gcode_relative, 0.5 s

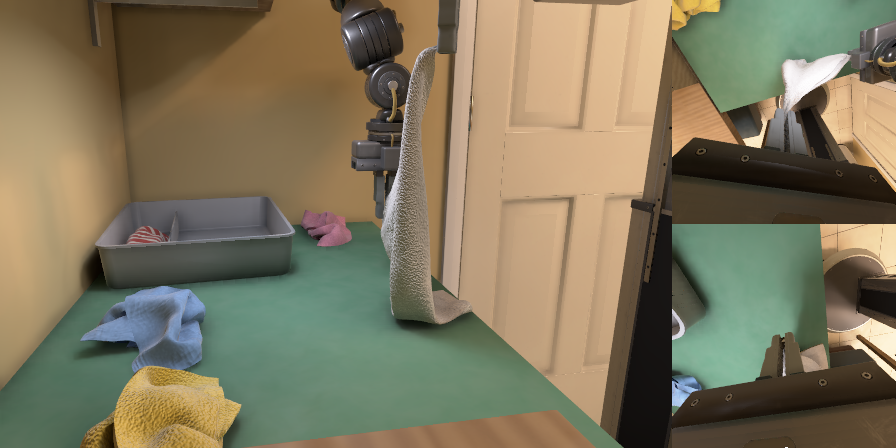R 399 -131 123, 1 0 -100, -100 -1 -1, 5. L 385 85 374, 1 0 -100, -49 -87 0, 3. Base. Camera 617 674 301, -16 -96 -24, -99 16 0

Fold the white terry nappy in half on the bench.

T1 G91 G1 X-0.5 Y-3.1 Z-3.3 A0.1 B0.0 C0.5 S7.1
T2 G91 G1 X0.0 Y0.0 Z0.0 A0.0 B0.0 C0.0 S0.0
